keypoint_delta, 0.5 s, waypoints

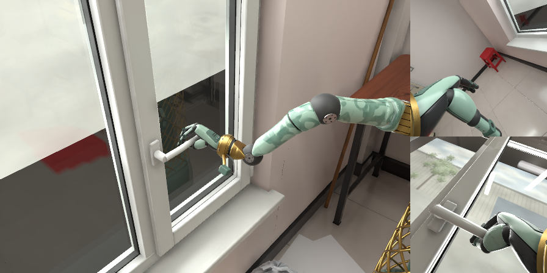R -85 570 810, -84 50 21, -38 -82 43, 0, tips 10 38 103, 17 36 103, 3 39 101. L 420 501 449, 0 100 0, 68 0 73, 81, tips 13 10 103, 18 -89 104, 3 -89 105. Camera 1474, -2 56 83, 100 3 0

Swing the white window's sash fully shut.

R495498503503505498500498502t508534478i498482488m501495497 L502499500500501500500500500
